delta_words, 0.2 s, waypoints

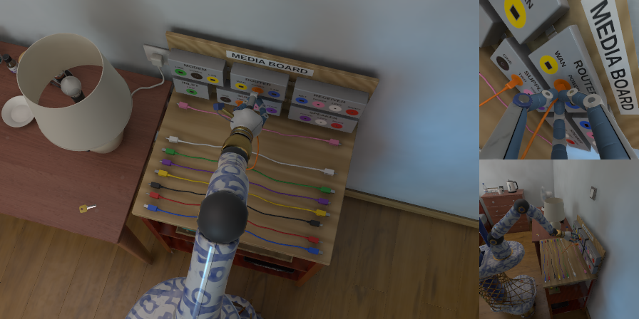R 41 1294 635, 23 42 88, 89 -46 -2, 3, tips 0 -10 146, 5 4 144, -11 7 146. Base. Camera 2248, 0 94 33, 100 0 0

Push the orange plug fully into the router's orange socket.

R right 4 away 10 tipaway 0 close 3t500505498i499499499m507496497 B500500500
